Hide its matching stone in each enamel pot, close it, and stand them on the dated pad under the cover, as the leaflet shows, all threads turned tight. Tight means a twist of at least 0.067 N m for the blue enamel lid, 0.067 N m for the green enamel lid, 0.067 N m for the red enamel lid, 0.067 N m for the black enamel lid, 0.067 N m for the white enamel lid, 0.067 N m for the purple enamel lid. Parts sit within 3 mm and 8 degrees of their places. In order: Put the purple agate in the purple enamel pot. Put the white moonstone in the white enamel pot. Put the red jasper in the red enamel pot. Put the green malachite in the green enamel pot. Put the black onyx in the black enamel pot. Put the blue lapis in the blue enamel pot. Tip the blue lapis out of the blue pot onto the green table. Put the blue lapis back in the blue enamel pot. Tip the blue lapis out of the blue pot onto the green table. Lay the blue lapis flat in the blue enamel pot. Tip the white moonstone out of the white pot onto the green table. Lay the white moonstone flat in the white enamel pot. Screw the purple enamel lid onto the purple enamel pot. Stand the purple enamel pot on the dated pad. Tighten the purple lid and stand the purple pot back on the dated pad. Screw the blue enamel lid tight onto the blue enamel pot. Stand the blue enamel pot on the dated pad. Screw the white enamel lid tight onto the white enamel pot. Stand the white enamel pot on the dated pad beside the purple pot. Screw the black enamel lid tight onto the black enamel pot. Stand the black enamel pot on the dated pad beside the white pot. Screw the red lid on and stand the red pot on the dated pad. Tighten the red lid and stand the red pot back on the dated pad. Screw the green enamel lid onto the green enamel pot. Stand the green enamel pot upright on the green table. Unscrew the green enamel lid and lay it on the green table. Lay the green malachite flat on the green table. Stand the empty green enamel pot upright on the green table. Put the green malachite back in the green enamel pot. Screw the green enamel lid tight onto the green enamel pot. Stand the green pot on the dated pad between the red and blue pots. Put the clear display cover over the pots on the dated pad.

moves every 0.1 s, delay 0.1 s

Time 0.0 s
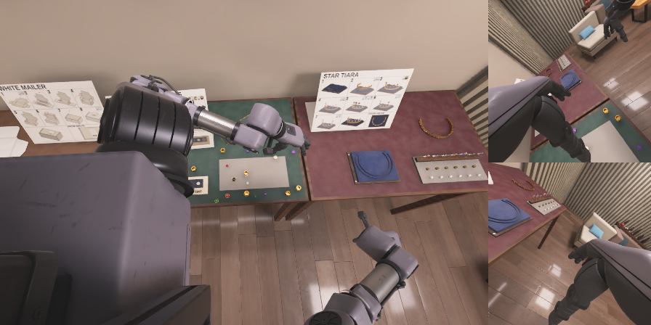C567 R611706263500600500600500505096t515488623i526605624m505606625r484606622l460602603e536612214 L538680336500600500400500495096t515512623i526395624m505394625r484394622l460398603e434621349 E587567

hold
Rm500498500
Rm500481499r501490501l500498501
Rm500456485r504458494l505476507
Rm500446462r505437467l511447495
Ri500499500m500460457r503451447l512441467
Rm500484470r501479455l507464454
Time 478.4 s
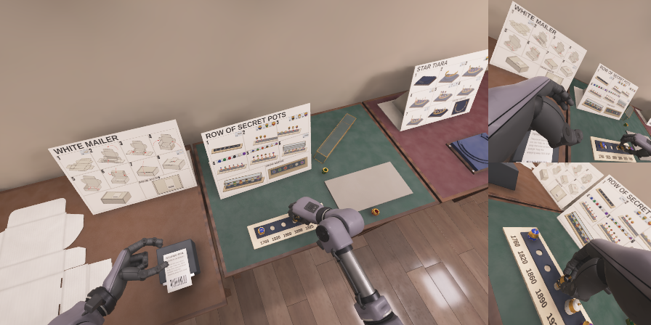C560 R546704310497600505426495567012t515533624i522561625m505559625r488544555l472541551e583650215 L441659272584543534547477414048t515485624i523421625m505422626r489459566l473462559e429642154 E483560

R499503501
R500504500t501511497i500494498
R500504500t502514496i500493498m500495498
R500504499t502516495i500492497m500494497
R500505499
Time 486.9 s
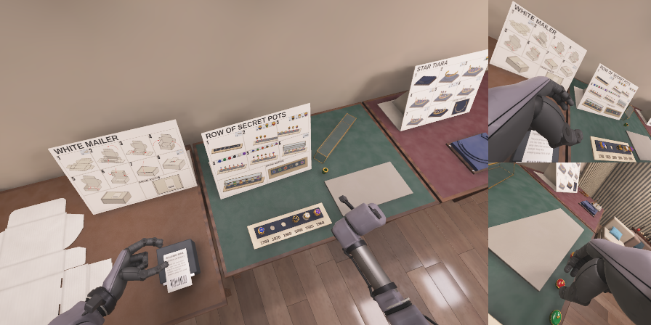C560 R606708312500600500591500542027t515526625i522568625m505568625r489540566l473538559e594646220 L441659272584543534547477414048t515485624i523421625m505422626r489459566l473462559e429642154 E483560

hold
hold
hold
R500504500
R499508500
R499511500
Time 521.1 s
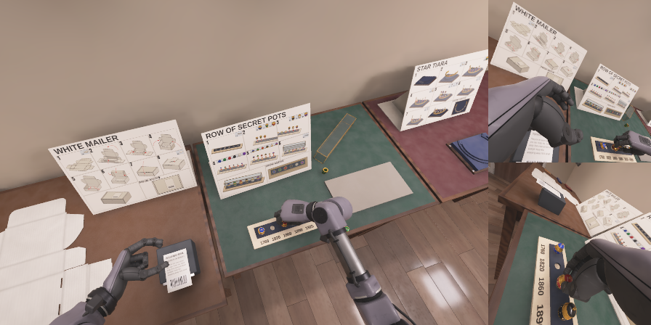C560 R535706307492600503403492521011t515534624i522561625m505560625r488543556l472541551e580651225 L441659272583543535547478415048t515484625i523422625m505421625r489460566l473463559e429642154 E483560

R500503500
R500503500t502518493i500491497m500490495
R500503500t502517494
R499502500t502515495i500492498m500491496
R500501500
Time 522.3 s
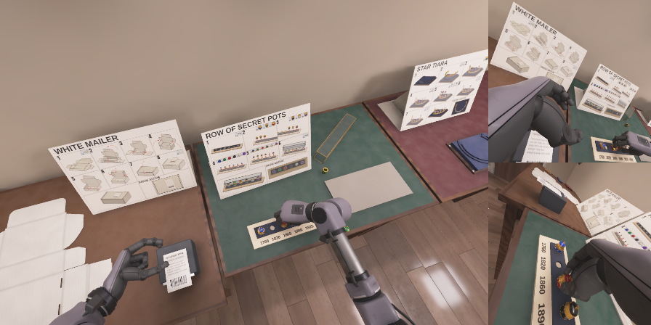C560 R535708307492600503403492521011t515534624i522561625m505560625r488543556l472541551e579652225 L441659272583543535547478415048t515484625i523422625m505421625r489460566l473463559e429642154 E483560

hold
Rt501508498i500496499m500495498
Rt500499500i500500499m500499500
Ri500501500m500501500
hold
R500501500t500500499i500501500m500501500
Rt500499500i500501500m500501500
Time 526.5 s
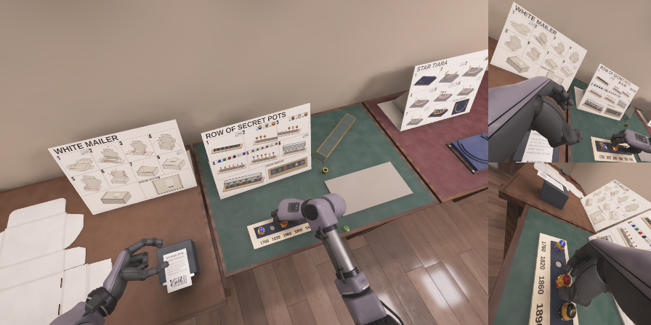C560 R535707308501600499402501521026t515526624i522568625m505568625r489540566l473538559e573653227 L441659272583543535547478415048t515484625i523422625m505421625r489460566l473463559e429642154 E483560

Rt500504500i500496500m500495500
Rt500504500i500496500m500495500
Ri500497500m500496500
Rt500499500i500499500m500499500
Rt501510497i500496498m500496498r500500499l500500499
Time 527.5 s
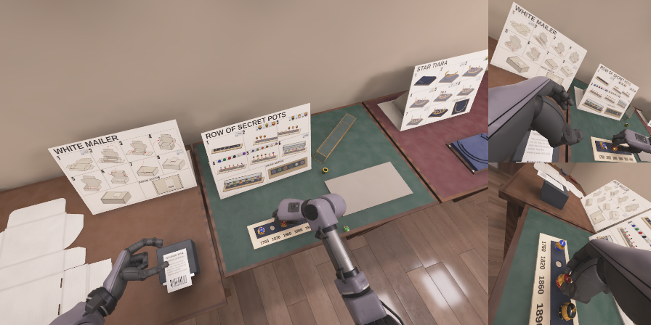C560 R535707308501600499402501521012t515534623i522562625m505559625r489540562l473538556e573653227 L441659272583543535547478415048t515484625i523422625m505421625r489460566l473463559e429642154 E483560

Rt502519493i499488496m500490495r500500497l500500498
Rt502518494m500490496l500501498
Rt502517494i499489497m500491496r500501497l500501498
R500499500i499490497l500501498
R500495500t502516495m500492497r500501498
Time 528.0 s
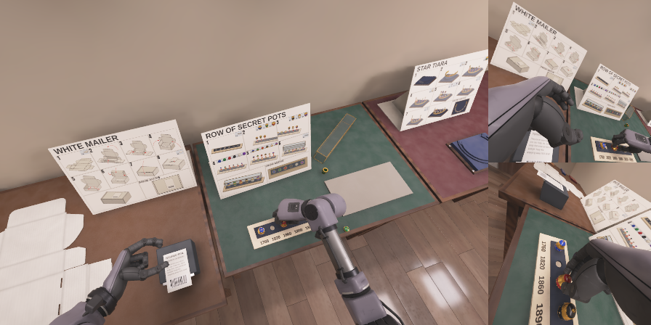C560 R535707308501600499402501521011t514534624i522561625m505559625r488541558l473539553e573653227 L441659272583543535547478415048t515484625i523422625m505421625r489460566l473463559e429642154 E483560

R500491500t502515495i499491497m500493497r500501499l500501499
R500489500t502514496r500501499
R501488500t502513496i499492497m500494497r500501499l500501499
R502488501500502500500t502512496r500501499
R503489503500503500500i499493498
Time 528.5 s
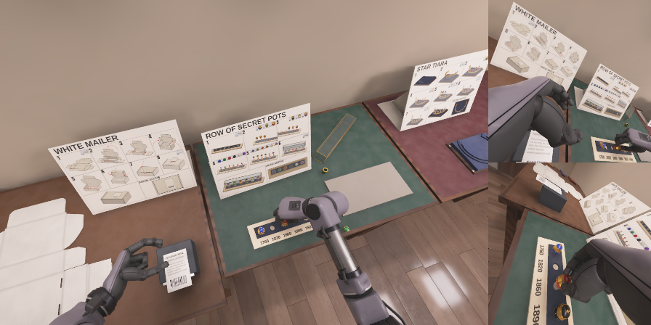C560 R535703308501600500402501521011t515533624i522561625m505558625r488542556l472540551e574653227 L441659272583543535547478415048t515484625i523422625m505421625r489460566l473463559e429642154 E483560

R503490504500504500500m500495498
R504491505500504500500
R506491506500504500500i499492497m500494497
R507492507500504500500
R507493508500505500500
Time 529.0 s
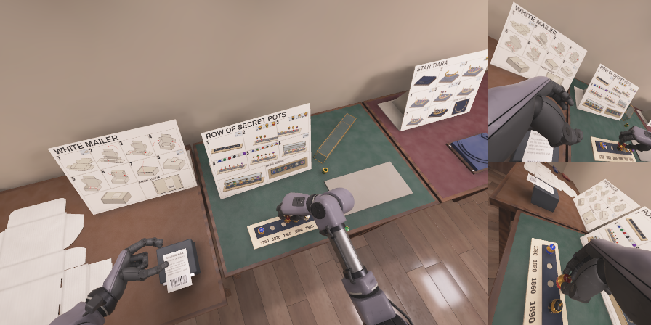C560 R537698310501600499404501528011t515533624i522561625m505558625r488543556l472540551e577652228 L441659272583543535547478415048t515484625i523422625m505421625r489460566l473463559e429642154 E483560

R506494507500505501500
R507494507500505500500t502515495
R508494507500506500500
R507494508501506500500
R507495508501506500500i499491497m500493497
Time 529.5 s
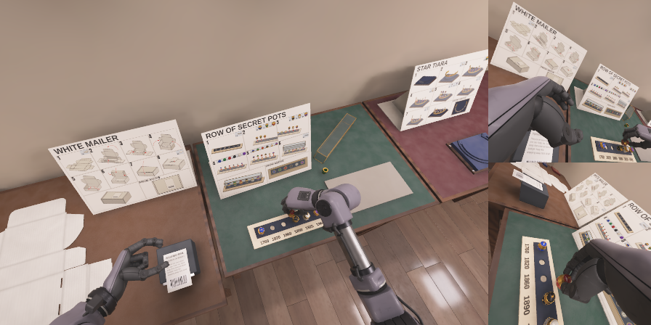C560 R541694314500600499407501537011t515533624i522561625m505558624r488543556l472540551e582651230 L441659272583543535547478415048t515484625i523422625m505421625r489460566l473463559e429642154 E483560

R507496508500506500500
R508496508500506500500
R508496508500506500500
R508496508500506500500
R507496508500506500500
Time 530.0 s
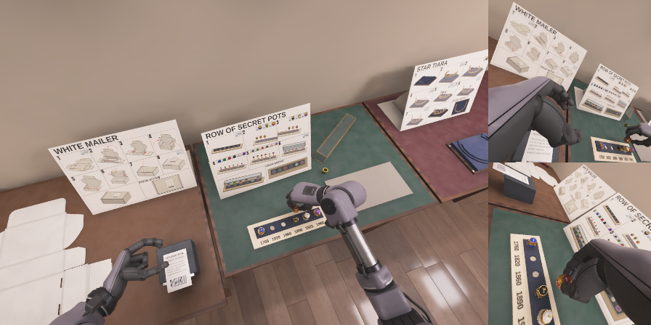C560 R545692318500600500412500547011t515533624i522561625m505558625r488543556l472540551e586649231 L441659272583543535547478415048t515484625i523422625m505421625r489460566l473463559e429642154 E483560

R507496508500506500500
R508496508500506500500
R508496508500506500500
R508496508500506500500
R508496508500506500500
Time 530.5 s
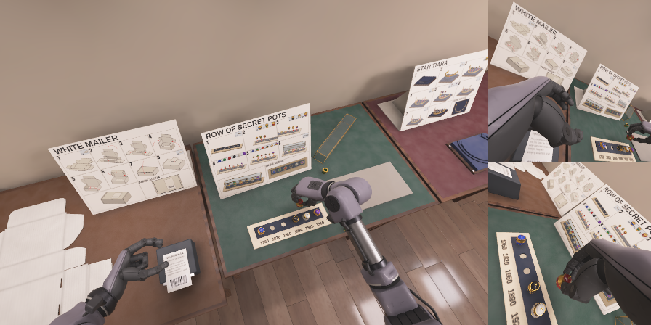C560 R549690322500600499417500556011t515533624i522561625m505558625r488543556l472540551e589648233 L441659272583543535547478415048t515484625i523422625m505421625r489460566l473463559e429642154 E483560

R508496508500505500500
R508496508501505499500
R508497508501505499500
R507497508500505500500
R507497508500505500500
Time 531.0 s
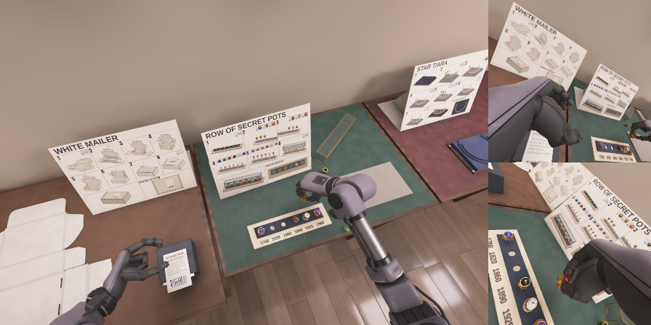C560 R553689326501600500423501564011t515533624i522561625m505558625r488543556l472540551e592647235 L441659272583543535547478415048t515484625i523422625m505421625r489460566l473463559e429642154 E483560

R508497508500504500500
R508498508500504500500
R508498508500503500500
R505499505500502500500
hold
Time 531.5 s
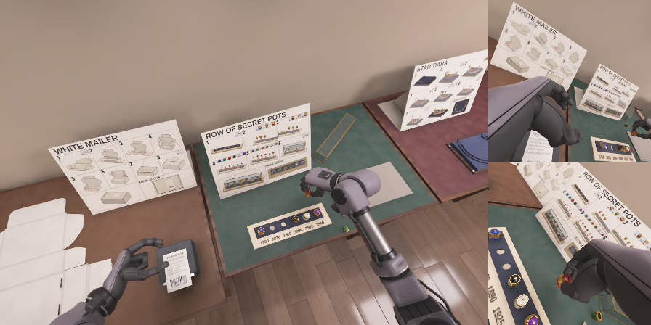C560 R557687330500600500427501569011t515533624i522561625m505558625r488543556l472540551e594645237 L441659272583543535547478415048t515484625i523422625m505421625r489460566l473463559e429642154 E483560

hold
hold
hold
R488502508498497505500 L494508511497498496500t500502500i500499500m500499500
R476504515496494510500 L487516522493495492500
R466502522496492513500 L483519534491494488500
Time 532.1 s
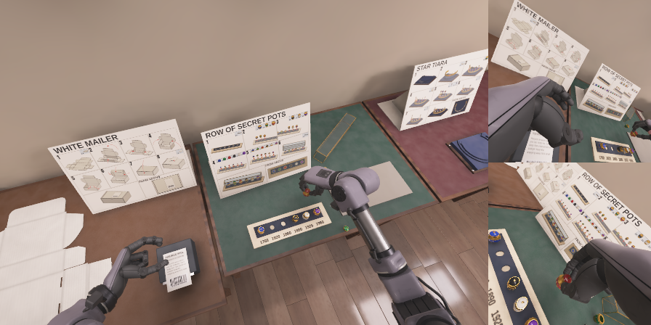C560 R554688332496600497426499567011t515533624i522561625m505558625r488543556l472540551e594645239 L440661275584541535548474416049t515485625i523421625m505421625r489460566l473463559e429643155 E483560

R463499522496491514500t501517495i499490497m500492497 L482519537490494487500
R459494521497490516500t502519493i499489496m500491496 L483519541489493484500
R457488522498489518500t502521492i499488496m500490495 L483518546488493482500
R455483521499489518500t503520493 L485514551487494480500
R454479520500489518500t502519493i499489496m500491495 L488510554486495478500
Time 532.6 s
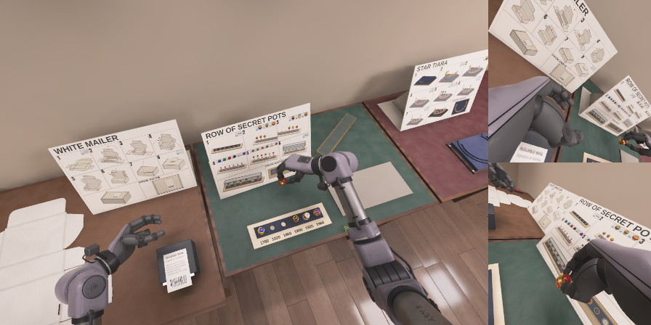C560 R532685343470595489418481554011t514534624i522561625m505558625r488543556l472540551e581645255 L431670296589523539545445429051t515486625i523421625m505420625r489460566l473463559e429649178 E483560

R453474519502490519500t502518494 L493503557485497477500
R455470518502490519500t502517494i499490496m500492496 L498496559485499476500
R456466517503490519500 L505487559484501476500
R457463516503491519500t503516495i499491497 L511480555485503477500
R459460513504492519500 L518473550485504479500
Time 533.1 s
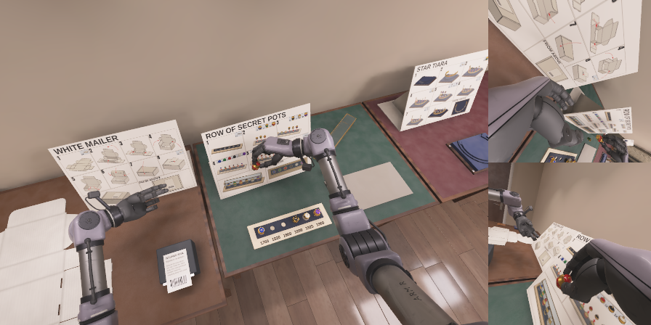C560 R507670352444581484420452537011t514533624i522560625m505558625r488543556l472540551e568639272 L430667325592493538515416449051t515486625i523421625m505420625r489460566l473463559e426646215 E483560

R461458512504492519500 L524468545486506481500
R464457510505492518500 L528465538487507483500
R466458509505493517500 L530464532489507486500
R469458507505494517500 L531463526490507488500
R472458506504495516500 L531464522491507490500
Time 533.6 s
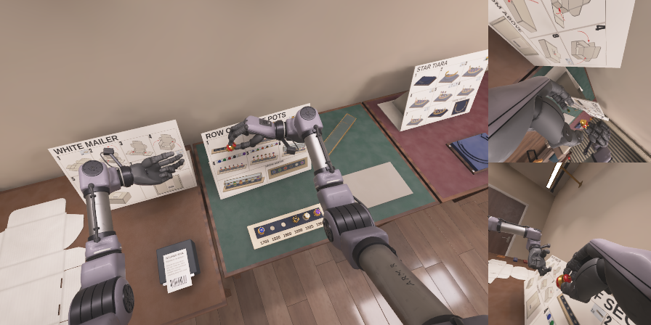C560 R487648357423561480436426522011t515533624i522561625m505558624r488543556l472540551e557629285 L443649346590471532481407469051t515486625i523421625m505420625r489460566l473463559e428630244 E483560

R476460505504495514500 L530467518491507492500
R478462503504496513500 L529469515492507493500
R480465503504497512500 L527471513494506494500
R484471502503497511500 L523475510495505495500
R490481501 L515484505
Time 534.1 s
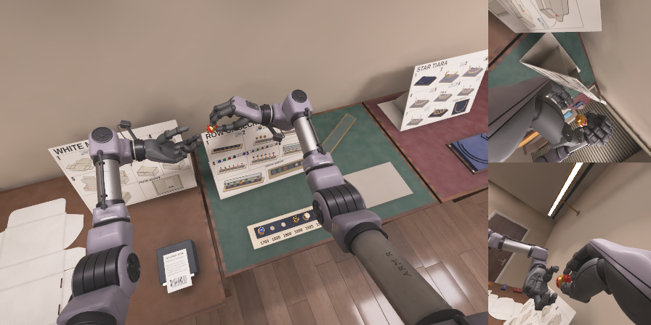C560 R475627359412542478454412512011t515533624i522561625m505558624r488543556l472540551e550619292 L458632354589463526465407485051t515486625i523421625m505420625r489460566l473463559e433617258 E483560

L505494502499501499500
hold
R501501500500500501500
L499500500500500500500
R500500500500500500500 L500500500
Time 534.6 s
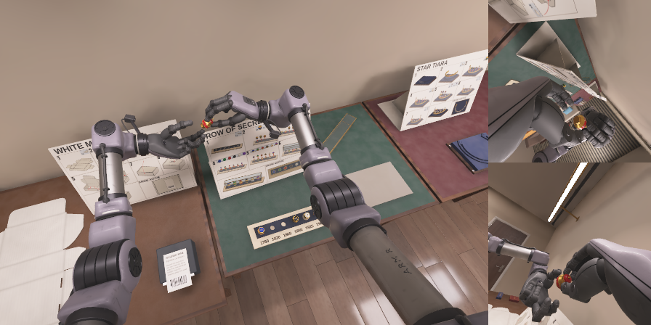C560 R473624359411538477458410511011t515533624i522561625m505558624r488543556l472540551e548616294 L460630355589462525464408487051t515486625i523421625m505420625r489460566l473463559e435614260 E483560

L500500500
hold
hold
hold
R501500500500501501500 L504498501t500498500i500502500m500501500
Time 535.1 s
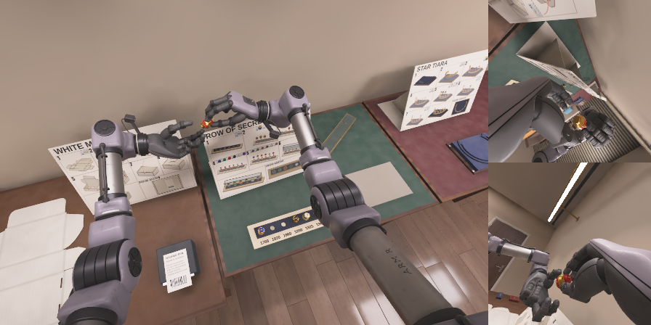C560 R473624359411539477458410511011t515533624i522561625m505558624r488543556l472540551e548616294 L460630355589462525464408488051t515486625i523421625m505420625r489460566l473463559e434614260 E483560

R501500500500501502500 L509495502t500494500i500505500m500505500
R501501500500501503500 L512493503t500491500i499508500m500508500
L512494503t500489500i499510500m500510500
R500500500 L509495503500501500500t500493500
L507497502t500492498i500504499m500504499r500500499
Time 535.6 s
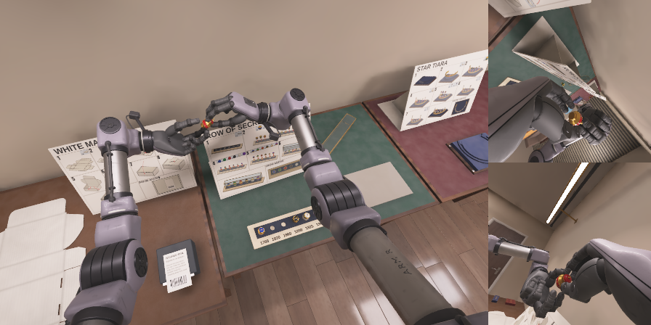C560 R474624359409536478461409511011t515533624i522561625m505558624r488543556l472540551e548617294 L465627356589461525463408488029t515475625i522432625m505431625r489460566l473463559e438614261 E483560

R500499500499501500500 L504498502500500500500t500499500i500501500m500501500r500501500
L503500501501499500500t500498500i500503500m500503500
R500500499498501500500 Lt501492498i500504499m500504499r500500499l500500499
R500500500 L501500500502499500500t502478493i499511497m500510496r500500497l500500498
R500500500499501499500 Lt501484495i499508498m500507498l500500497
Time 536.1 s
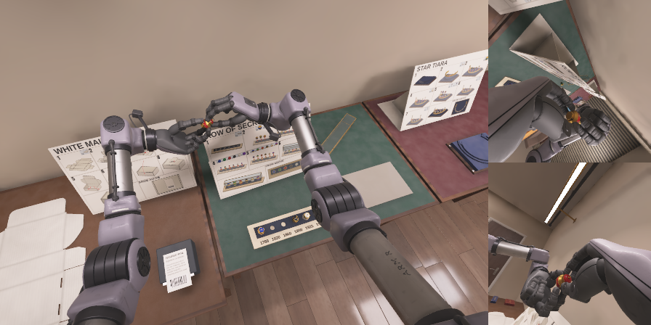C560 R474624359409536479461409514011t515533624i522560625m505558624r488543556l472540551e548618293 L467626357589461525464408487020t515470624i522435625m505435624r489460565l473463559e438615261 E483560

R500500500499501499500 L500500500502499501500r500500497
R500500500498501500500 Lt501488496m500505499r500500497l500500498
R500500500497501500500t502510497i500493498m500495498 L500499500502499500500t501492498i500506499m500503499r500500497l500500498
R500500500495502499500 L500499500504498501500t500494499i500505499m500502499r500500497l500500498
R500500499491504498500 L500500500507497502500t500495499r500499497l500499498
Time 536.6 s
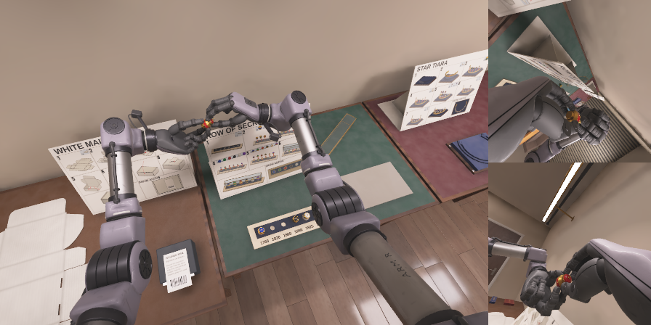C560 R474624359409536479460410517011t514533624i522561625m505558625r488543556l472540551e549620291 L467626357589461525465408483019t516469624i522435625m505436624r489460560l473463555e439616260 E483560

R500501499486507497500 L501500499511495503500t500496499i500504499m500501500l500499498
R499501499483508495500t502513496i499492497m500494497 L501499499513494503500t500497499i500503499l500499498
R499501499480510494500t502515496i499491497m500493497 L501499499515493504500t500498499i500502499m500500501r500498499l500499499
R499500499477511494500t503517494i499489496m500492496 L501499500517492504500
R499500499475512494500t503518494 L501499500519491504500t500497499i500503499m500501499r500499500
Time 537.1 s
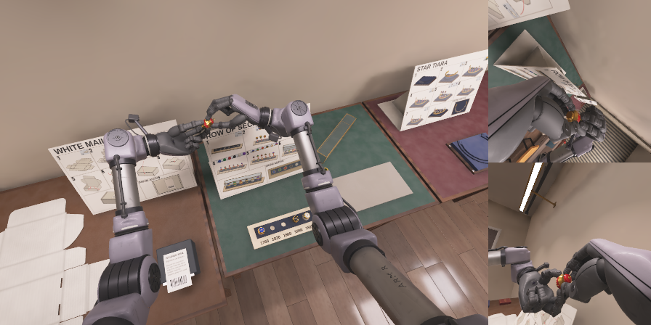C560 R474624359410538481457422546011t514533624i522561625m505558625r488543556l472540551e550630283 L466626356589462526474412461019t516469623i522435625m505436625r488458557l473461552e442624254 E483560

R499500499473513493500m500491496 L501499500521490505500m500501499r500500501
R498500499471515492500t503517494 L501499500522489506500r500501502l500500501
R499500500470515492500 L501500500523489506500t499497500
R499500500469516491500 L502500500524488506500i500502500r500501502l500500502
R498500500468516491500 L502499500524488506500m500501500
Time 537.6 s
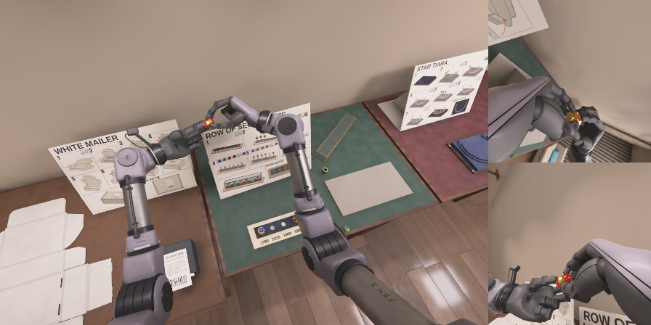C560 R474624359410541482466462586011t514533624i522560625m505559625r488543556l472540551e545638271 L466626356588461527492432427017t516468623i522436624m505436624r488459559l473461553e447633246 E483560

R498499500468516491500 L502499500524488506500i500502500m500502500
R498499500467516491500 L501500500525488506500t499497500m500503500
R498500500468515490500 L502500500525488506500t499497499i500503500
R497500500469515491500 L502500500524488506500
R497500500470514491500 L502500500522489506500t500497499r500499499l500500499
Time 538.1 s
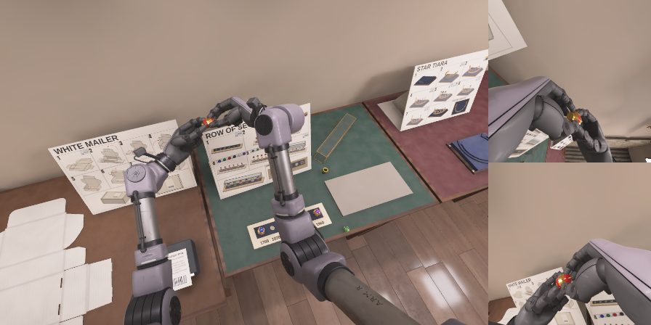C560 R474624359412545483490518598011t514533624i522560625m505558625r488543556l472540551e532635269 L467626356587459528516469406016t515468624i522437625m505436625r488459560l473461554e451638240 E483560

R498500500471513491500 L502500500521490505500t500499500i500502500
R498500500473512492500 L502500501520491505500t500500501i500501500m500501500
R498500500475511493500 L501499501519491505500r500501501l500501501
R497501499477510493500 L501500501517492505500t499500500r500501502l500501502
R497500499480509494500t505518494 L502500500515493504500i500501499m500499500r500501503l500501503
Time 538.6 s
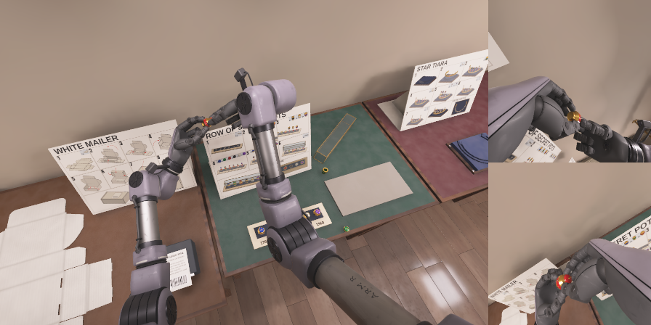C560 R474623359414547481516560578011t514533624i522560625m505558625r488543556l472540551e524626276 L467627356586458529533505406018t515469625i522436626m505437625r488459560l473461554e449638240 E483560

R498500500484507495500 L502499500512495503500
R498500500487505496500 L501500500509496502500t500499500r500500502l500500502
R499500500492503497500 L501499500506498501500i500502500r500500502
hold
Ll500500501
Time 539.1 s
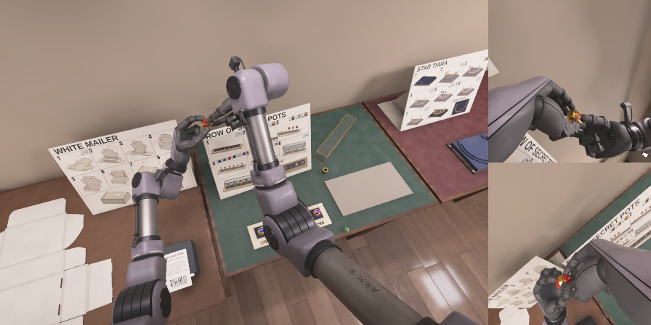C560 R474623359415549479528574561011t515533624i522560625m505558624r488543556l472540551e521620281 L467627356586457528540521411020t515470625i522434626m505436625r489459563l473462557e446635243 E483560

Lr500500501
Lt501498499i500504499m500501500
Lt501494498i500506498m500503499
Lt501493498r500500498l500500498
R498501500497501499500t502517494m500493496 L501500500502499501500r500500497
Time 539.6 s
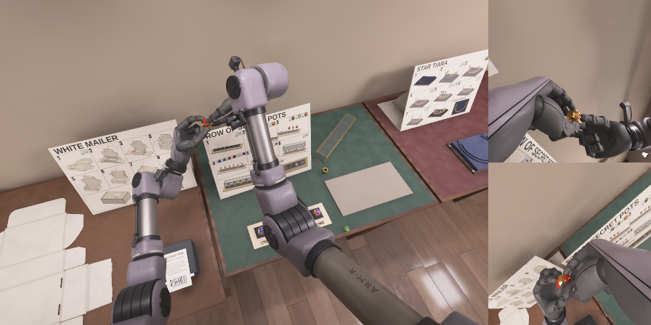C560 R474623359415549479528574561011t515533624i522560625m505558624r488543556l472540551e521619281 L467627356586457528540521411019t515469624i522435625m505436625r489459564l473462558e446635244 E483560

R498501500494502499500 L501500500505498502500
R499500500493503498500 L500499500508497502500
R499500500492503498500t504518494m500492496 L501499501509496502500m500503499
R499500500493503498500t504519493m500491496 L501499500507497502500
R499501500495502498500 L501499500505498502500
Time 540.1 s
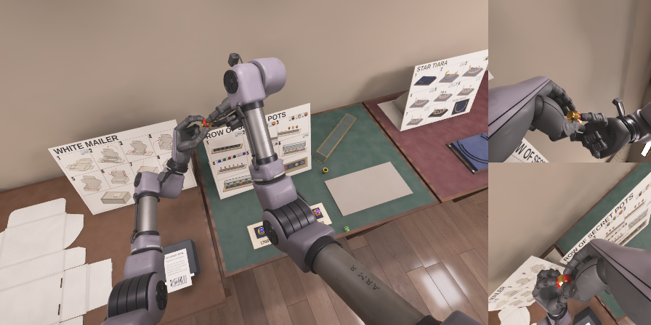C560 R474623359415549478532579552011t514533624i522560625m505558624r488543556l472540551e521617283 L467627356585456528544531416018t515469624i522436625m505436624r489459562l473462556e444632247 E483560

hold
hold
hold
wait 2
Lt500498500i500502500m500502500
Lt500501500i500501500m500501500
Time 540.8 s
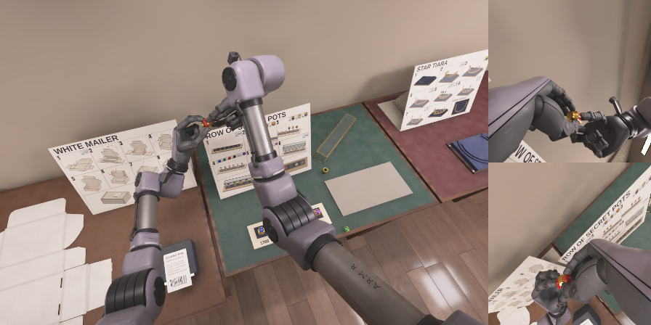C560 R474623359416549478534580549011t514533623i522560625m505558624r488543556l472540551e521616284 L467627356586457528545535417018t515469624i522436625m505436625r489459562l473462556e443630248 E483560

Li500499500m500499500
hold
Lt500501500i500499500m500498500
Lt500501500i500499500m500498500
Lt500504500i500496500m500496500
hold
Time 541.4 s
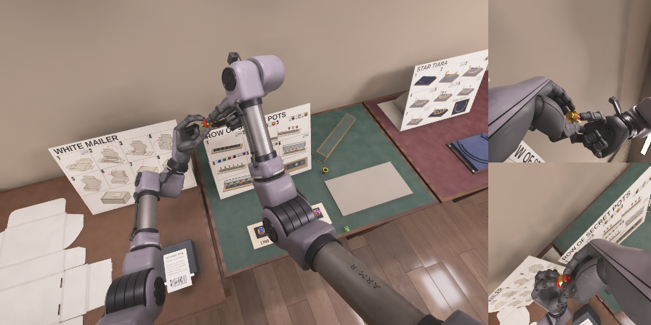C560 R474624359416549478534580549011t515533623i522560625m505558624r488543556l472540551e521616284 L467627356586457528545535417022t515471624i522434625m505434625r489459562l473462556e443630249 E483560

Lt500502500m500498500
Lt500502500i500499500r500500502l500500501
Lr500500503l500500502
Ll500500502
Lt500501500r500500502l500500502
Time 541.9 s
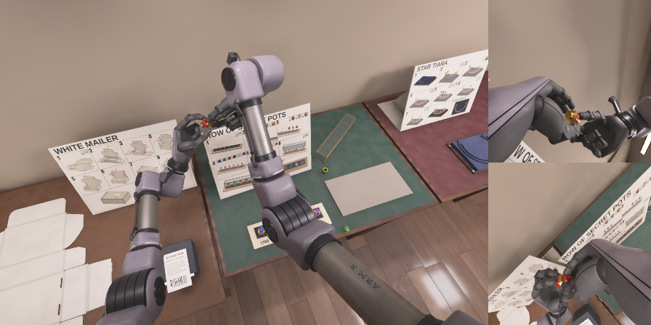C560 R474624359416549478534580549011t515533624i522560625m505558624r488543556l472540551e520616284 L467626356586457528544535417029t515475624i522431625m505431625r489459564l473462558e443630249 E483560

hold
hold
R500499500506497502500 L500500500495503498500t500503500i500498500m500498500r500500501
R500500500513494504500 L500500500490505497500
R500501499519491505500 L501500499485507496500
R500501499524488506500 L500500500481509495500
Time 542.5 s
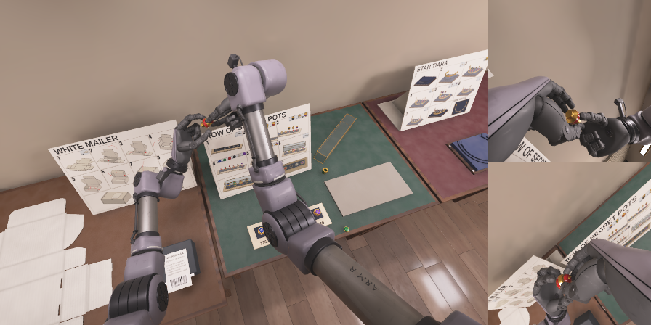C560 R473624359415549479528575560011t515533624i522560625m505558624r488543556l472540551e521618282 L467627356586457528541526412034t515478624i523429625m505429625r489459566l473462559e445633246 E483560

R501500499528486508500 L499499500478510494500
R501501500532485509500 L499499501475511493500
R501501499535484510500 L499499500473512492500
R500501499538482511500 L499499501471514492500
R501500500540480512500t502519494i499488496 L499499501468515492500
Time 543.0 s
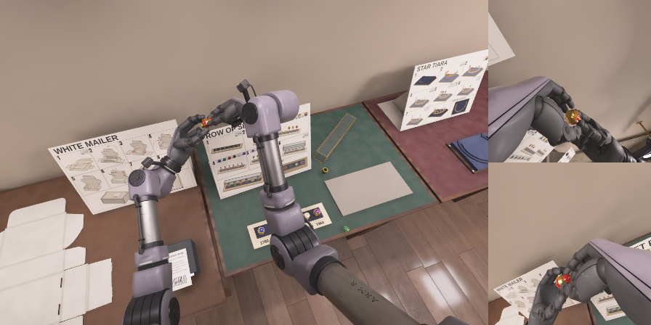C560 R473624358414547482499534594011t515533624i522560625m505558624r488543556l472540551e526630272 L467626356586458528522483404034t515478624i523429625m505429625r489459566l473462559e450638239 E483560

R501500500541480512500 L500499501467515491500
R501501501542480512500 L500499501467515491500
R500502500541480513500 L500500501468515491500
R500501501540480512500t502517494i499490496m500493496 L499500502469515492500
R501500501539481512500t502516495m500493497 L499499502470515492500
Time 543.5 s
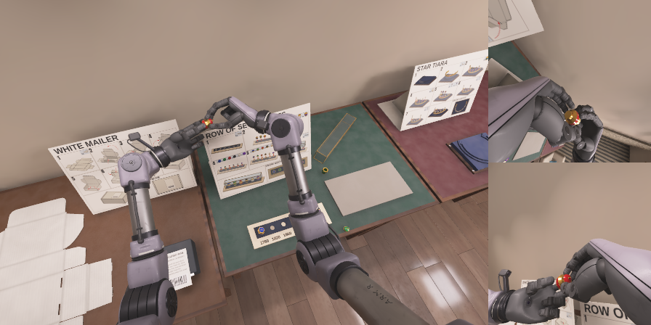C560 R473624358411542482463454580011t515533624i522560625m505558624r488543556l472540551e545638272 L467626356588460528489428432034t515478624i523429625m505429625r489459566l473462559e448633246 E483560

R501500502536482511500t502515495i499491496m500494497 L499499501471514492500
R502500502533483510500i499491497 L500499500474513493500
R502499501530485509500 L500500501477512494500
R501498501527487509500t502517495i499490497m500493497 L499499501480511495500
R500499501522488507500 L499499500483509496500
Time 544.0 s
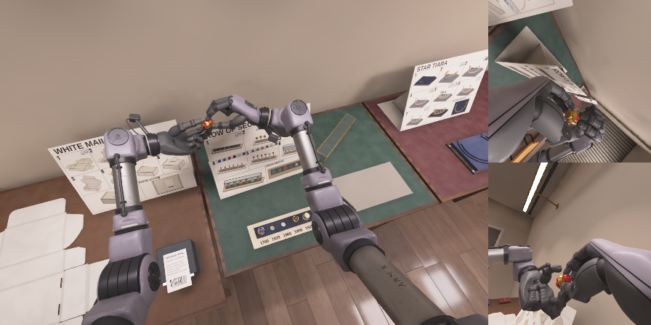C560 R474624359409537481458416534011t515533624i522560625m505558624r488543556l472540551e550629284 L467626357588461526469410471034t515478624i523429625m505429625r489459566l473462559e442623255 E483560

R500499500517490505500 L500500500487507497500
R501499500510494503500 L501500500492504498500
Rt502515495i499491497
Rt502514495m500494497
Rt501511497i500493498m500495498
